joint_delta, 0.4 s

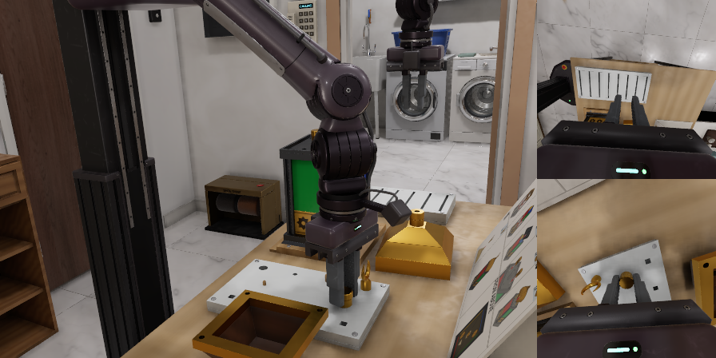R joints 66 14 -125 40 -45 12 -36, 546 -218 12, 0 0 -100, -26 -96 0, 24. L joints 96 39 -125 81 -59 9 43, 534 277 207, 0 0 -100, 100 0 0, 18. Torso joints 945. Base. Camera 758 -798 376, -47 83 -29, 88 47 -6

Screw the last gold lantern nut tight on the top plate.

R525522503550491486494476 L500500500501500499500500
